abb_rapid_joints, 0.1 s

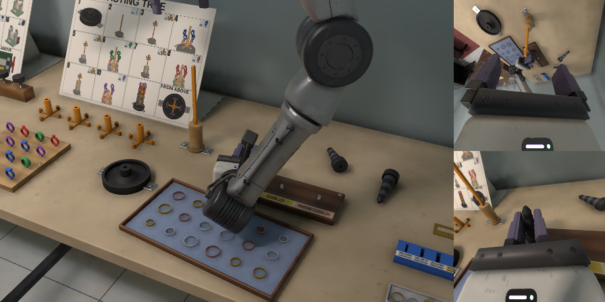R joints 2 22 -113 54 -81 -101 -31, 124 -192 83, 99 13 -3, 13 -99 -1, 19. L joints 23 20 -62 118 46 -102 117, 279 14 320, -20 -18 -96, 67 -74 0, 94. Torso joints 726. Base. Camera -669 -430 670, 77 27 -57, 34 -94 0
T_ROB_R: MoveAbsJ [1.6,21.6,-112.6,54.0,-81.0,-101.5,-31.2], vmax, fine, tool0;
T_ROB_R: g_MoveTo 18.5;
T_ROB_L: MoveAbsJ [23.1,20.4,-62.3,118.3,46.2,-101.9,117.1], vmax, fine, tool0;
T_ROB_L: g_MoveTo 94.0;
Set_torso [726.0];
Set_base [0.0,0.0,0.0];

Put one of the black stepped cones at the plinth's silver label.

T_ROB_R: MoveAbsJ [1.6,22.2,-112.7,54.6,-81.0,-101.3,-31.1], vmax, fine, tool0;
T_ROB_R: g_MoveTo 0.1;
T_ROB_L: MoveAbsJ [23.0,20.4,-62.4,118.2,46.1,-101.9,117.1], vmax, fine, tool0;
Set_base [-0.1,0.1,0.0];
